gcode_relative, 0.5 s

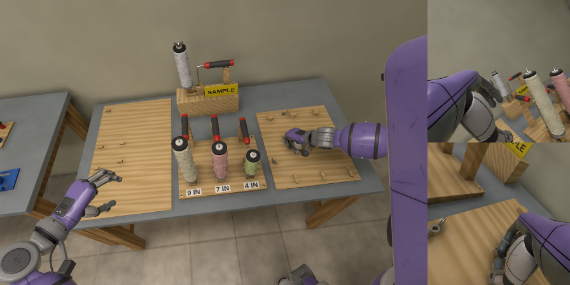R 510 -322 6, 1 0 -100, 100 -1 1, 4, tips 18 32 107, 18 57 108, 6 44 74, -10 40 66. L 550 335 312, 27 -53 -81, -58 58 -57, 51, tips 15 -14 124, 24 -80 125, 6 -79 125, -10 -40 66. Base. Camera 212 189 861, 49 -24 -84, -51 -86 -6

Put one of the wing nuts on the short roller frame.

T1 G91 G1 X-0.2 Y0.1 Z8.5 A0.2 B0.4 C0.0 S0.0
T1 M100 (thumb) 0.9 4.2 -2.7
T1 M100 (index) 2.0 -4.9 -3.3
T1 M100 (middle) 0.8 -0.2 -3.0
T1 M100 (ring) 0.0 -0.1 -2.7
